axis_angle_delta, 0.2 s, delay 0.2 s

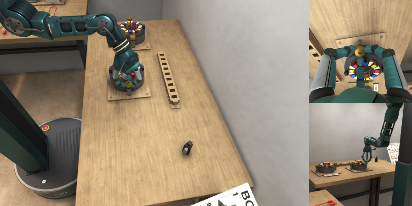R 480 -153 89, 0 1 -100, -68 73 1, 28, tips 0 -24 152, 18 11 151, -19 11 151. Base. Camera 388 -712 665, 22 58 -78, 95 -30 5

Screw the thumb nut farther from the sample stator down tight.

position: 0.0 -0.1 -0.1; rotation: -0.02 -0.03 1.00 9.7; gripper: 0.7; thumb: 0.0 2.2 -1.1; index: -2.5 -1.5 -1.7; middle: 2.6 -1.5 -1.7
